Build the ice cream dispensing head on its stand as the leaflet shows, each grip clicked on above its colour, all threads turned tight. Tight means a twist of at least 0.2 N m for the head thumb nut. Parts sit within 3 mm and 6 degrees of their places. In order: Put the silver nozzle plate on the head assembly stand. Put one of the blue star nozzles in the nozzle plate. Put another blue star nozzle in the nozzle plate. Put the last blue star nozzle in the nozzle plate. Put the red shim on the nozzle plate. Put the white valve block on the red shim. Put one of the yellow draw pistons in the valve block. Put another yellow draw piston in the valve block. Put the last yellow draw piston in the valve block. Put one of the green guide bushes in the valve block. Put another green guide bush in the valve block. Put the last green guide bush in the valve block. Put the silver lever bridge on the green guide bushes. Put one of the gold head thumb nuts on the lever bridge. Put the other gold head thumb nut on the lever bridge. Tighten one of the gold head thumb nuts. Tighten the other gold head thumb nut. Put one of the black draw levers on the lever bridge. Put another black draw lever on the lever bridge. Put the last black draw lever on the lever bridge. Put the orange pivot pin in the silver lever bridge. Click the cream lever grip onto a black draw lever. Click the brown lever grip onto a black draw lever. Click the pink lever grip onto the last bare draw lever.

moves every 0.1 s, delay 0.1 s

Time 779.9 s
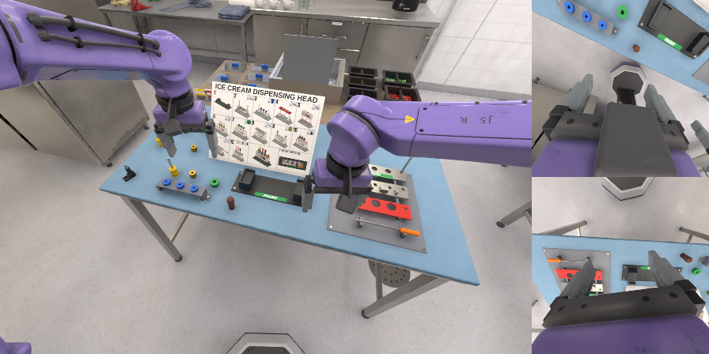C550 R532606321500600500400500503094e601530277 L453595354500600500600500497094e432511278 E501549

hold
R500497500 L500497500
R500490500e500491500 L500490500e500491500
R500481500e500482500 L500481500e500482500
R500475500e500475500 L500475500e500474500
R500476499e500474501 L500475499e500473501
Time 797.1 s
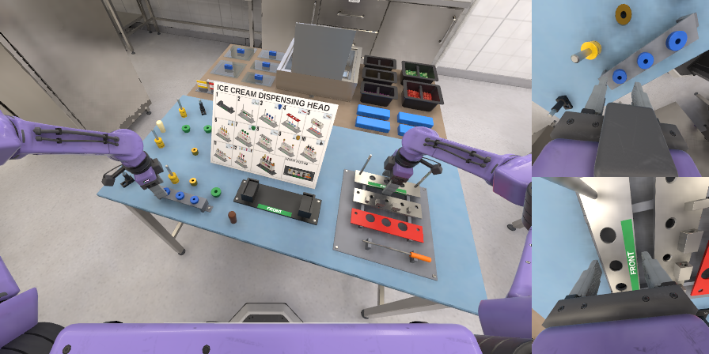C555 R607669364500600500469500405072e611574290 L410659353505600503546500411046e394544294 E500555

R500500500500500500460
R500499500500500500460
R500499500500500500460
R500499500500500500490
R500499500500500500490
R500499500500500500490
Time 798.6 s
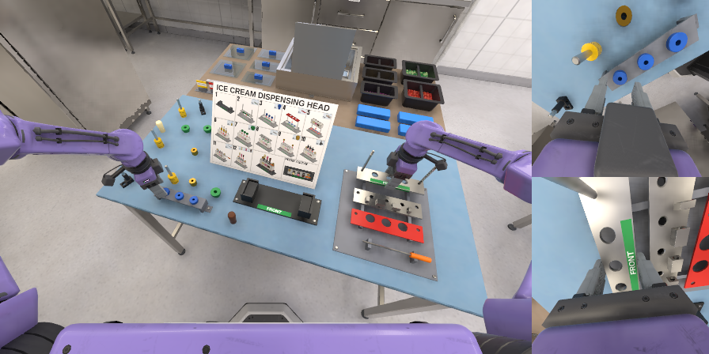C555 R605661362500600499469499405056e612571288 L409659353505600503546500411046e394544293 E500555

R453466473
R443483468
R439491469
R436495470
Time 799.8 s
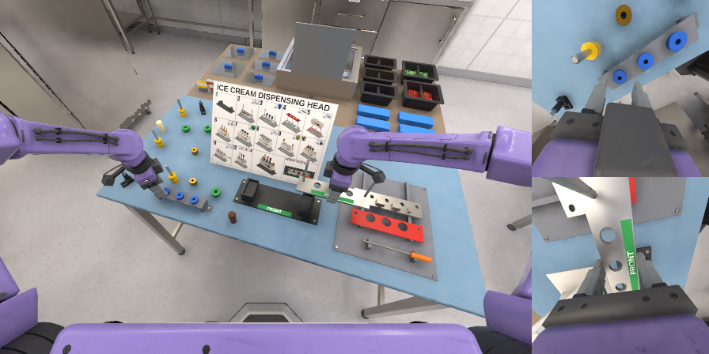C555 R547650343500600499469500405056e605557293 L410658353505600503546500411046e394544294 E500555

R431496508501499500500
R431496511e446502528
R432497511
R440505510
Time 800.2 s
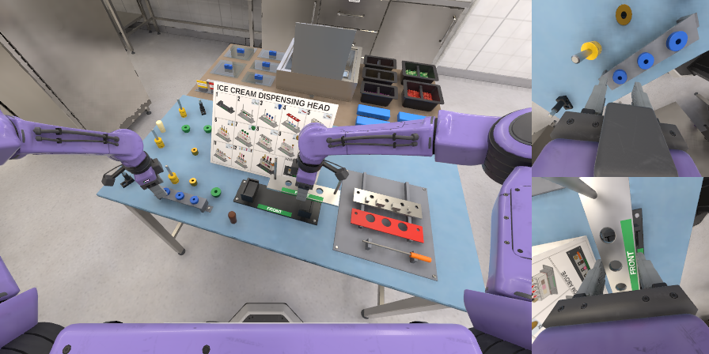C555 R524650346501600500469500405056e588556304 L410659353505600503546500411046e394544294 E500555

R452515508
R469522505
R484523503e484519506
R495516502e494514503
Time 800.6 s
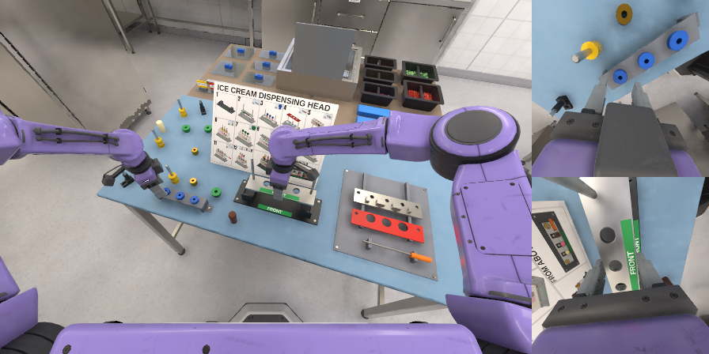C555 R509656349501600500470500405056e573561310 L410659353505600503546500411046e395544294 E500555

Re499507501
hold
hold
R500497499
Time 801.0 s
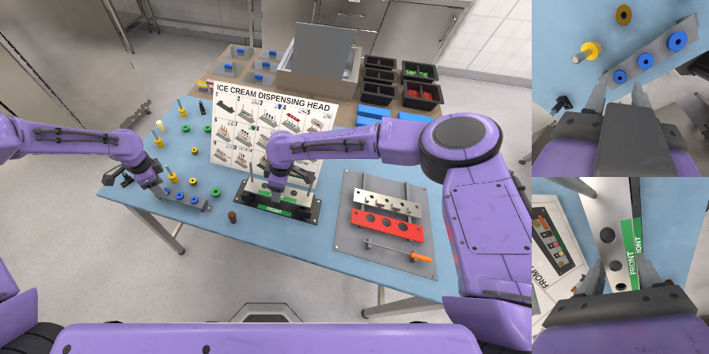C555 R508659349500600500470500405056e571564311 L410658353505600503546500411046e394544294 E500555

hold
hold
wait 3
R500500499
R500504499500501500500
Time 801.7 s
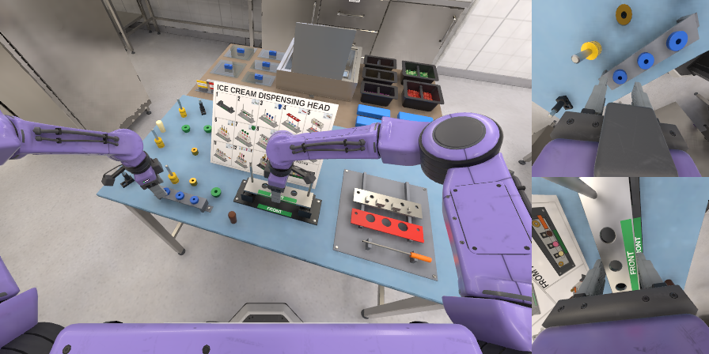C555 R508659349500600500470500405056e571564311 L410659353505600503546500411046e394544294 E500555

R500507498
R499508498
R499507499
R500506499
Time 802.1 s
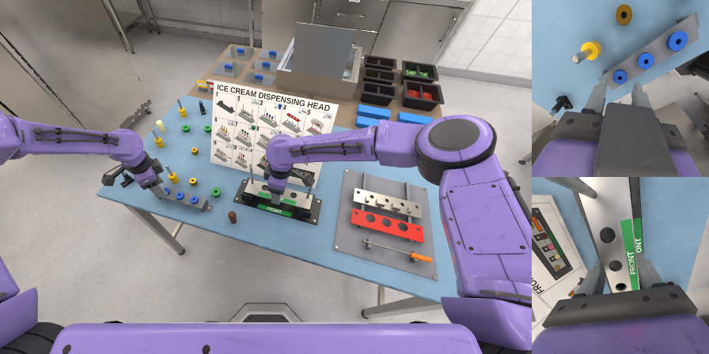C555 R508662349500600500469500405056e570565311 L410659353505600503546500411046e394544294 E500555

hold
hold
hold
hold
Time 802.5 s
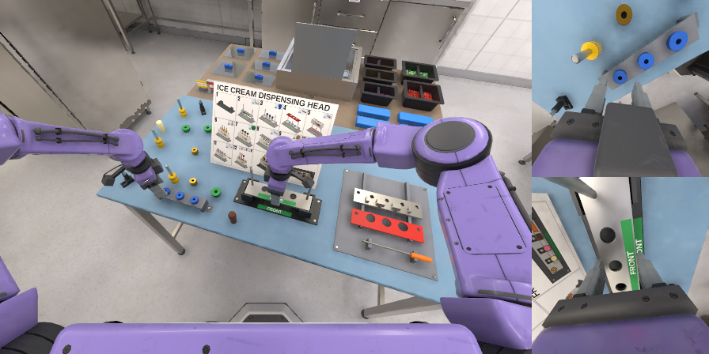C555 R508664349500600500469500405056e570567311 L410659353505600503546500411046e394544294 E500555

R500501499500500500511 L500509500
L500517501
L500521500
L499517501
L499510500
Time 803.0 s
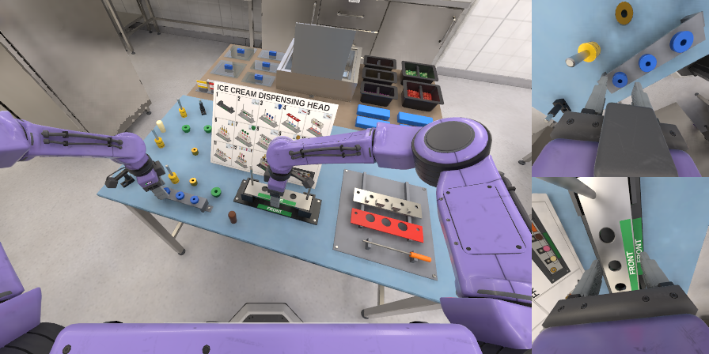C555 R508664349500600500469500405067e570567312 L410663353505600503546500411046e395547296 E500555

hold
hold
hold
L500500500500500500460
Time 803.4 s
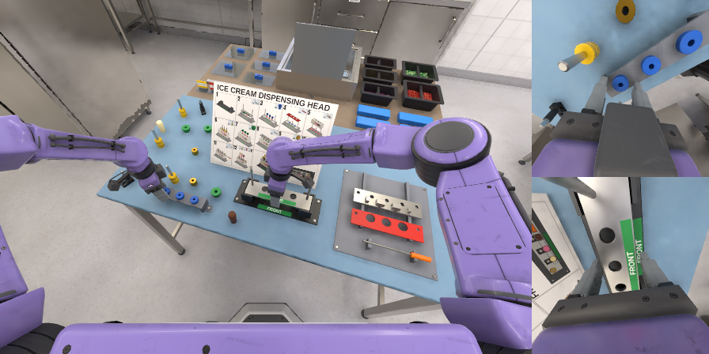C555 R508664349500600500469500405067e570567311 L410665353505600503546500411046e395548297 E500555

L500500501500500500460
L500500500500500500460
L501500500500500500490
L500500500500500500490
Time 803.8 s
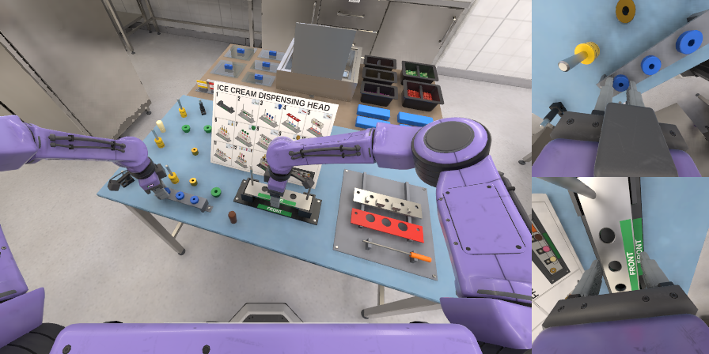C555 R508664349500600500469500405067e570567311 L410665353505600503546500411027e395548297 E500555

L500500500500500500490
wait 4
R501487500 L500486500
R504473499500500500505 L501472500
R517462496e524475492 L507453500500502500500
R533461490e538474487 L515443498500503500500
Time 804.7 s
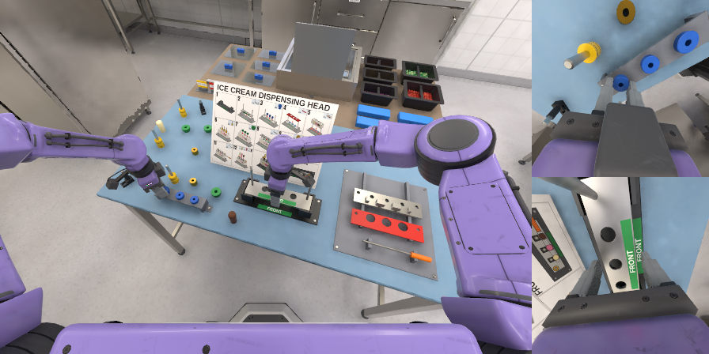C555 R508661349500600500469500405072e571565311 L410662353506600503546500411027e395546295 E500555

R551472485e550480482 L532445497500507501500
R562486483e556487477 L548455497499509501500
R568498481e557493473 L562470497499512500500
R570503481e556497469 L568480498499514500500
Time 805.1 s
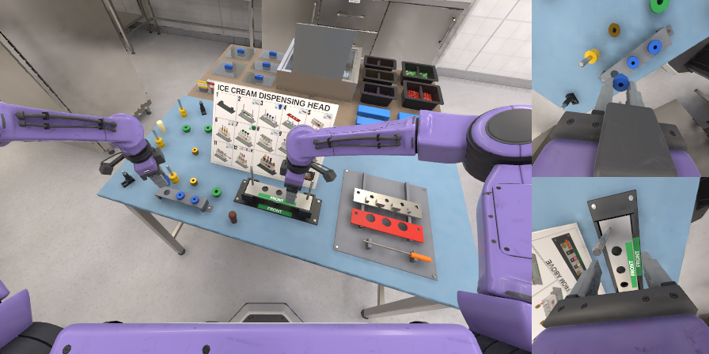C555 R522651346500600501469501405072e585557306 L418645353505600503540501409027e398535291 E500555

R569504480e554499465 L571486498500515499500
R569504480e554505460 L572488497500515500500
R569504480 L572488496500515499500
R570504479 L572488496500515500500
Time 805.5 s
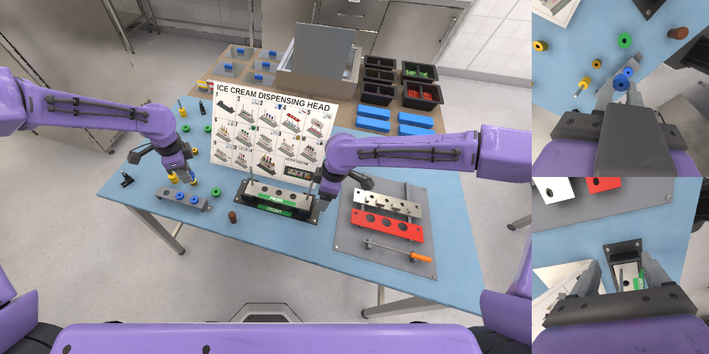C555 R544652339499600501469500405072e604557294 L441639352505600501525500403027e408530294 E500555

R570504480 L572488496500515499500e534500512
R570504480 L572488497500515500500e535502512
R570504480 L572488497500515499500
R568505480 L571488496500515499500
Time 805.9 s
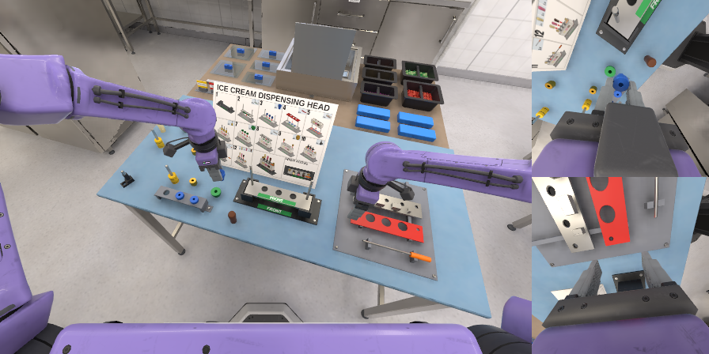C555 R567653332499600500469500405072e619560277 L465635351505600500508500400027e420529298 E500555

R563513482 L571488496500514499500
R555521484 L572489496500514499500
R538528489 L572493497500515500500
R522528494 L571500497500515500500
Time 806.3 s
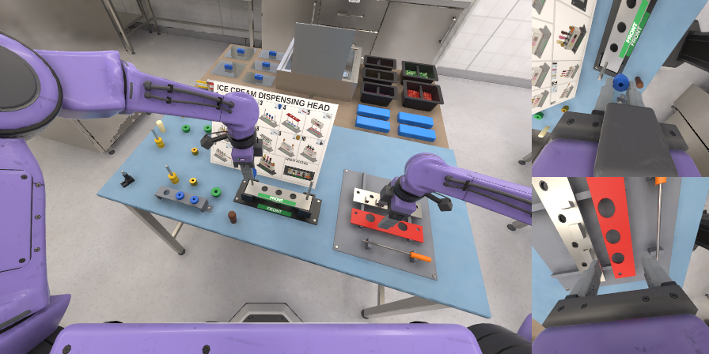C555 R588656326499600500469500405072e628567260 L488631349505600499491500400027e433531301 E500555

R509521498 L565515497500514500500
L557531497500512499500
L543548498500509499500
L529556499501506499500
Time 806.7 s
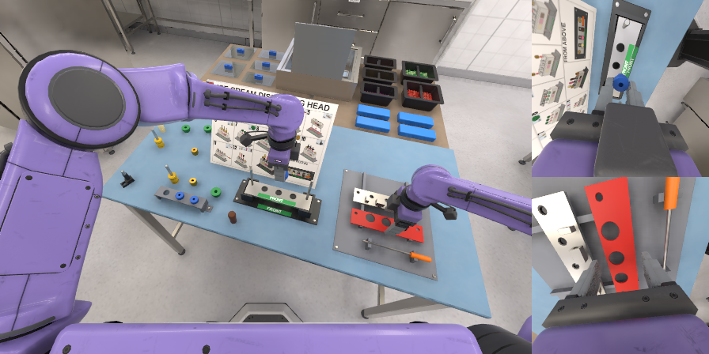C555 R594664324500600500469500405072e628569259 L511634348505600498475499403027e449539304 E500555

L515553499
L506543500
L501527500
hold
